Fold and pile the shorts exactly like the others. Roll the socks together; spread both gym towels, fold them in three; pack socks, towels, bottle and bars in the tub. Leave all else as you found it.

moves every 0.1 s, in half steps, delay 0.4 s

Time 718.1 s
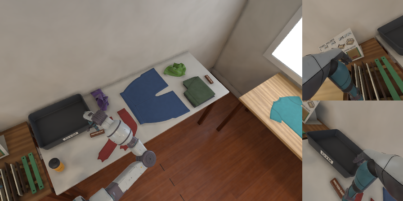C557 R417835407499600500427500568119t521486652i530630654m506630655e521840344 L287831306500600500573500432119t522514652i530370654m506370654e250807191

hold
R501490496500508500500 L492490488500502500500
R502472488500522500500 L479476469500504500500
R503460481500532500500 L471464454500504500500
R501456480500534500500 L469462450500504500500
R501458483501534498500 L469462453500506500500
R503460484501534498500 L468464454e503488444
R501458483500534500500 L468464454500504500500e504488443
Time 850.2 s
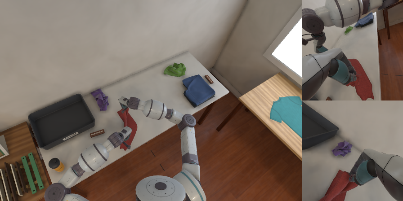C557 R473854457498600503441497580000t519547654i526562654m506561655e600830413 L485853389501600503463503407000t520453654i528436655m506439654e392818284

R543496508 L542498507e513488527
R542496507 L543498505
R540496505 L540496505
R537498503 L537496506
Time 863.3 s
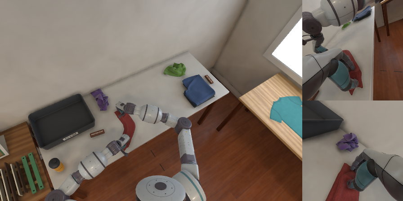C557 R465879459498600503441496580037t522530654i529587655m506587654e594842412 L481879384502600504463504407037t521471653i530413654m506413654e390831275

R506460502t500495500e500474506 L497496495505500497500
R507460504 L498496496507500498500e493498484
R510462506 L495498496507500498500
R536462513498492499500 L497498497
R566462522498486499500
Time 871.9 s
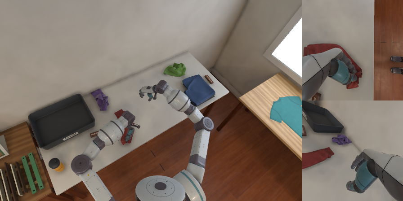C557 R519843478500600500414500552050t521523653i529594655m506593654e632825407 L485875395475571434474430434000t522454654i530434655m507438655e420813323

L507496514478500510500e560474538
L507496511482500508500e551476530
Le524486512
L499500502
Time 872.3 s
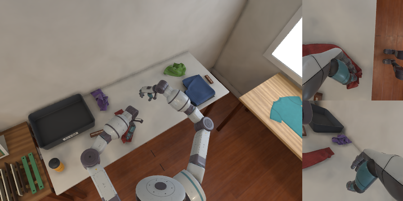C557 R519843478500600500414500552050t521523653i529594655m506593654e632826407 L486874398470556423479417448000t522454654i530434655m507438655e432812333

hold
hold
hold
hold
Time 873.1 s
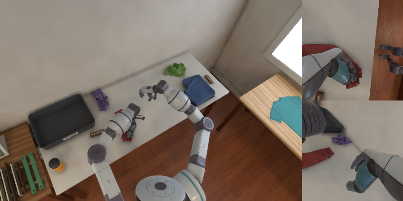C557 R519843478500600500414500552050t521523653i529594655m506593654e632825407 L487873399468547418483412456000t522454654i530434655m507439655e441808339

hold
L503502508507500498500
L505502515512500495500
L508502518515500495500
L507502516516502493500
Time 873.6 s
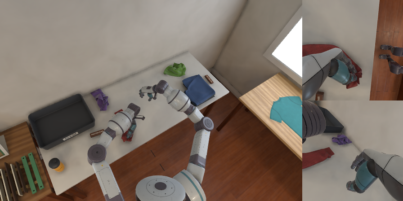C557 R519843478500600500414500552050t521523653i529594655m506593654e632825407 L487873399468547418483412456000t522454654i530434655m507439655e441808339

L505502512519502493500
L502504507521500491500
L502504504522498490500
L502504504522498490500
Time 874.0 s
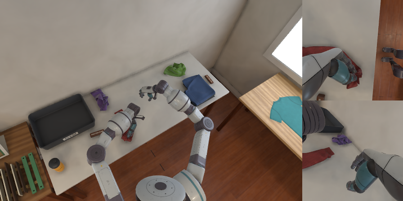C557 R519843478500600500414500552050t521523653i529594655m506593654e632825407 L488874402469554421481416450000t522454654i530434655m507439655e440808338

L500504503521500491500
L500504503521500491500
Le479498485
L500502500504500498500
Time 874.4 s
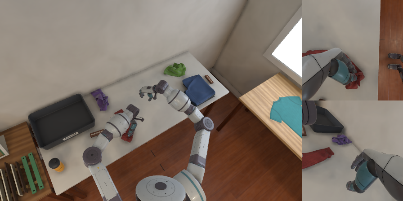C557 R519843478500600500414500552050t521523653i529594655m506593654e632825407 L489875405472566430476425438000t522454654i530434655m507438655e434808334

hold
hold
hold
hold
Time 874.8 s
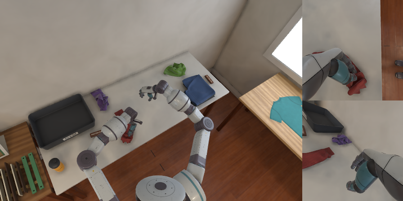C557 R519843478500600500414500552050t521523653i529594655m506593654e632826407 L489876406476576440472435429000t522454654i530434655m507438655e428809330

L500498503508500497500t502475490i499513494m500504496
L500498506515500495500t500498498i499493500m499488500
L500496506516500493500t499524500i499475501m499467501
L500496506516500493500t499534500i499471500m499463501
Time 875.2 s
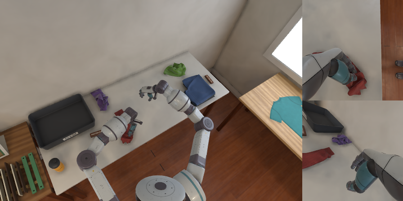C557 R519843478500600500414500552050t521523653i529594655m506593654e632826407 L489876406476576440472435429000t522454654i530434655m507438655e428808330

L503496505516500493500t500531500m500474499
L502496507516498493500t500517499i500484499m500486499
L503498505516500493500t500506499i500489499m500491499
L500498506516500493500t500502500i500491499m500493500
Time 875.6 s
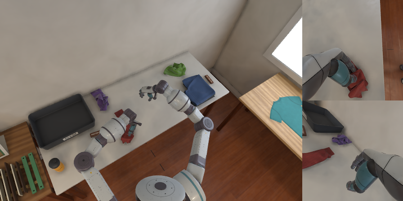C557 R519843478500600500414500552050t521523653i529594655m506593654e632826407 L490876407479583448470444423026t521464654i530418656m506416656e424809327

L502496507518500492500e475506476
L502496507521500491500m500499500
L502496504522500490500i500501500m500502500
L502496504522500490500i500503500m500503500
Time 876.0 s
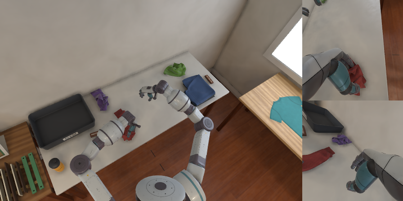C557 R519843478500600500414500552050t521523653i529594655m506593654e632826407 L491875409483589458467455417070t521487653i530397655m506396654e419810323

L500496506522500490500m500503500
L502494507523500491500e475508471
L502480504523500491500
L500464500521500491500
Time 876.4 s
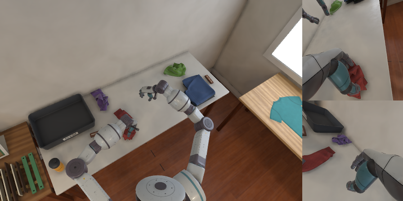C557 R519843478500600500414500552050t521523653i529594655m506593654e632826407 L491875411489596473465470411073t521488653i530394654m506394654e414812317

L498458496521500491500
L497460495521500491500
L495472485519500490500
L488486474516500493500
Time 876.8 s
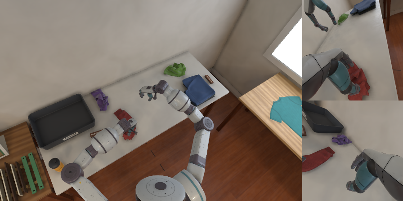C557 R519843478500600500414500552050t521523653i529594655m506593654e632825407 L492871413495599489464488408071t521488653i530396654m506396654e408814311

L486494467515500495500e466510447
L486494467514500493500
L486494467514500493500
L486494470512500495500
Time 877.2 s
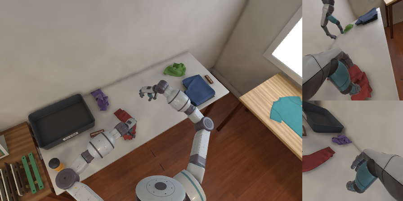C557 R519843478500600500414500552050t521523653i529594655m506593654e632825407 L491864411501600503463504407071t521488653i530396654m506396654e403815303

L493496481508500497500
L498500493
hold
hold
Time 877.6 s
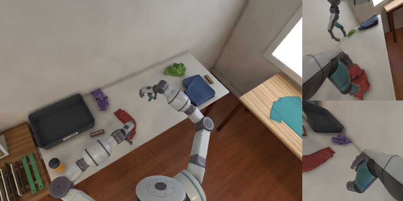C557 R519843478500600500414500552050t521523653i529594655m506593654e632825406 L489863404505599514464515408071t521488653i530396654m506396654e396818292

L497520495497500500500t500499500i500502500m500501500
L493538489496500502500
L490548487496500502500t500493500i500505500m500502500e497514492
L492544488496500502500t500498500i500501500
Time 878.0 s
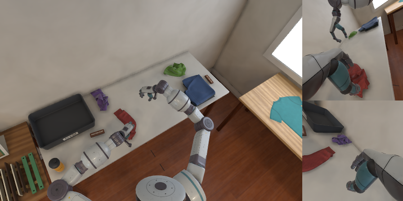C557 R519843478500600500414500552050t521523653i529594655m506593654e632825406 L488863403506598517464518408071t521488653i530396654m506396654e394820288

L494536492t500495500i500504500m500502500
L498528496t500501500i500499500m500501500
L500524500
L502522501t500502500
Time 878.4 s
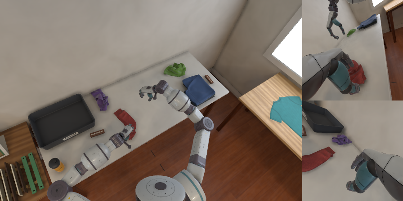C557 R519843478500600500414500552050t521523653i529594655m506593654e632825406 L487870400506599514464515408065t521484653i530400654m506398654e394822287

L502524501
L500522500t500501500
L500514500
hold
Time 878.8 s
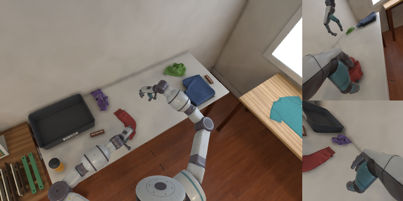C557 R519843478500600500414500552050t521523653i529594655m506593654e632825407 L486876400505599513464514408064t521484653i530400654m506399654e393825286

L500504500
L500504500500500500500t500501500
hold
hold
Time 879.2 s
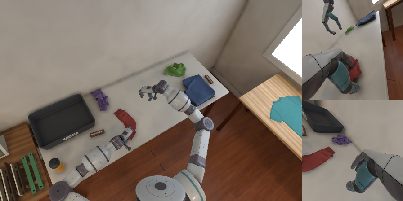C557 R519843478500600500414500552050t521523653i529594655m506593654e632825407 L486879400505599513464514408065t521484653i530399654m506399654e394828286

Lt500502500
hold
Lt500497500i500503500m500503500
L500504503t500494500i500507500m500506500
L500504506t500490500i500510500m500509500
L502502507503500500500t500488500i500511500m500510500
L502502507504500498500t500489500i500511500m500511500
L503502505t500490500i500511500m500511500
L502502507t500490500i500511500m500511500
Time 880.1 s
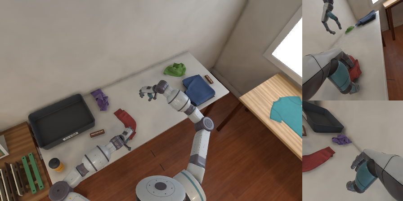C557 R519843478500600500414500552050t521523653i529594655m506593654e632825407 L486879400505599513464514408063t521484653i529401654m506401654e394828287

L502500507503500500500t500490500i500506500m500505500
L502500507t500496500i500504500m500505500
L502500504504500498500t500496500i500503500m500504500
L502500504t500497499i500502500m500501500e500500500
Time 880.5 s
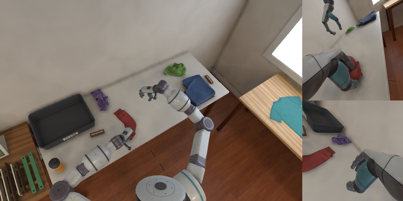C557 R519843478500600500414500552050t521523653i529594655m506593654e632825407 L487880401506599514464515408034t521471653i529416654m506415654e394829287

L502500504t501487497i500508498m500503499e498500499
L503500505503500500500t502479494i500513496m500506498e502502501
L502500507504500498500t502485495i500510497e500504500
L503502505504500498500t501493498i500505499
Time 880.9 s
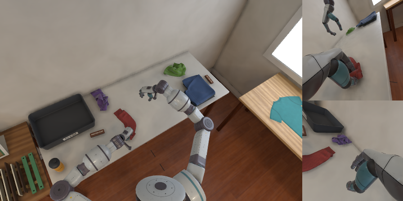C557 R519843478500600500414500552050t521523653i529594655m506593654e632825407 L488880403506599516464517408019t521463654i529423654m506423654e394829287

L502502504504500498500t500497499i500503499m500501500
L502500504504500498500t500499500i500501500m500500501
L500500506505500497500t500501501
L502500504505500497500t500502501i500500501
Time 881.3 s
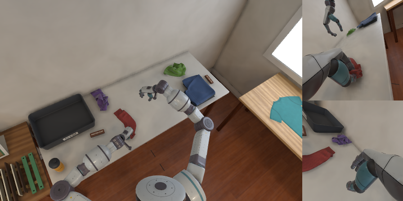C557 R519843478500600500414500552050t521523653i529594655m506593654e632825407 L488879404507598518464519409002t522451651i530429653m506428653e395830288

L500500503504500498500t500502501
hold
hold
hold
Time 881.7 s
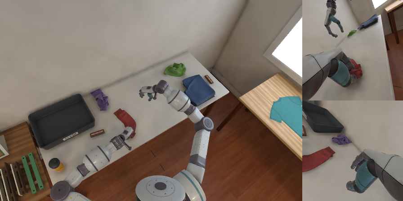C557 R519843478500600500414500552050t521523653i529594655m506593654e632826407 L488879405509597521464523409004t522453652i530429654m506428654e394831287

L503498508489500504500t500501500
L507494516478500510500
L508490518471500512500
L507492514468500512500
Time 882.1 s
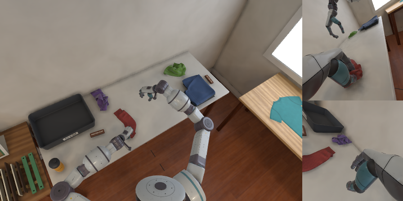C557 R519843478500600500414500552050t521523653i529594655m506593654e632826407 L489879405509597523465525410006t521455653i530429654m506428654e394832286

L504492511468500512500i500499500
L505494510470500514500e537452558
L507494511471500512500e542454559
L507492514471500512500
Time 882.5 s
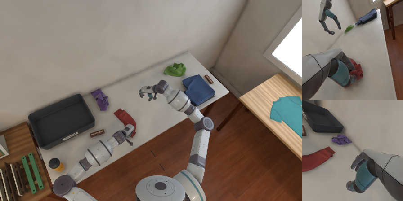C557 R519843478500600500414500552050t521523653i529594655m506593654e632826407 L489878407503600507463508407007t521456653i530429654m506428654e398826295

L505494512470500514500
L505496512468500512500
L505496512468500512500
L505496512471500512500
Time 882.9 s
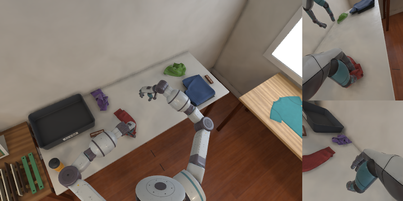C557 R519843478500600500414500552050t521523653i529594655m506593654e632826407 L490877409495599485464484408008t521456653i530428654m506428654e405816307

L505496512471500512500
L505498512470500514500
L507498514470500514500
L507500514470500514500e569486551
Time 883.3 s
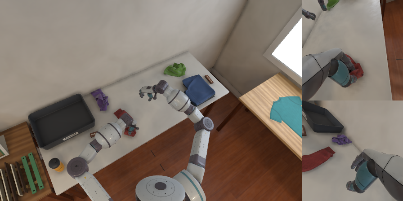C557 R519843478500600500414500552050t521523653i529594655m506593654e632826407 L490876410486592463466460415008t521456653i530428654m506428654e415811319

L505500512470500514500
L507498511473500513500
L505500507484500507500
L500500503495502503500
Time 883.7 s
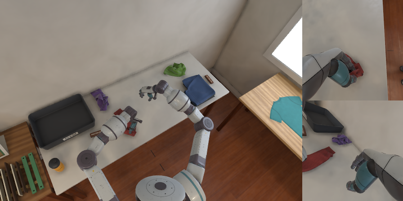C557 R519843478500600500414500552050t521523653i529594655m506593654e632826407 L491875412479580444471440426008t521456653i530428654m506428654e428809330

hold
hold
hold
hold
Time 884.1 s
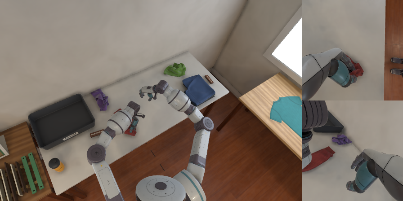C557 R519843478500600500414500552050t521523653i529594655m506593654e632826407 L492874414474568432475427437008t521456653i530428654m506428654e440808338

L502500501508500497500t500501500
L502498501516500493500t500505501i500496501m500495501
L499496502521500491500t500513501i500487501m500486501
L499496502521500491500t500519501i500483500m500486500
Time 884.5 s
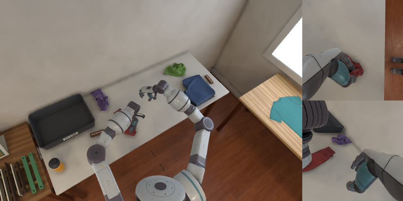C557 R519843478500600500414500552050t521523653i529594655m506593654e632826407 L492874413473568432475427437008t521456653i530428654m506428654e441808339

L502496501521498491500t500516500i500484500m500486500
L502498504521498491500m500490500
L502498504521500491500i500495500m500493500e465498473
L500498503521500491500m500495500
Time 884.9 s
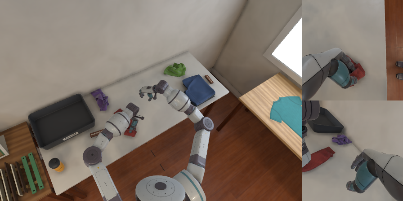C557 R519843478500600500414500552050t521523653i529594655m506593654e632826407 L492874414476577440472436429025t521465654i530420655m506419655e436808335

L500496506525500490500
L502498507526500488500m500499500
L502498507525500490500m500501500
L502498507521500491500
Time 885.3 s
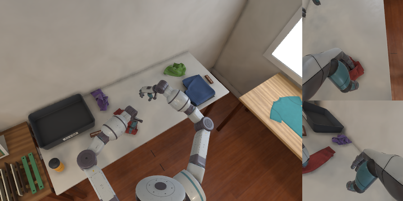C557 R519843478500600500414500552050t521523653i529594655m506593654e632825407 L493874415481586453469449420049t521477653i530407655m506407654e428808330

L503498508518500492500
L504500511516500493500
L502500510515500495500
L502498510514500493500e486502485
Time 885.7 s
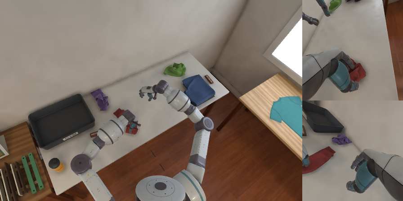C557 R519843478500600500414500552050t521523653i529594655m506593654e632825407 L493874418488594469466467412051t521477653i530407655m506406655e420810323

L505498510511500493500e489500488
L505500510511500496500e492508494
L503502508510500498500e492512494
L502500510508500497500e495510496
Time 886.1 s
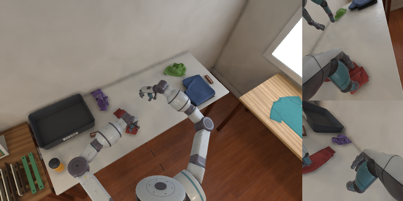C557 R519843478500600500414500552050t521523653i529594655m506593654e632825406 L494874420492598480464479409051t521478653i530407655m506406654e416812320

L502498510508500497500e497506497
L503502505505500497500
L503500503504500498500
hold
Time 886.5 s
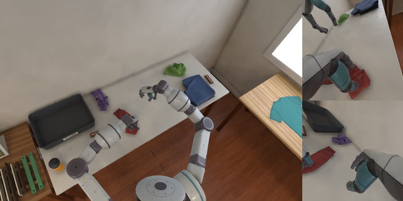C557 R519843478500600500414500552050t521523653i529594655m506593654e632826407 L495873423495599488464487408051t521478653i530407655m506406654e415813318

hold
hold
L498484499508500497500t500503500i500497500m500497500
L498468499516500493500t500507500i500494500m500494500
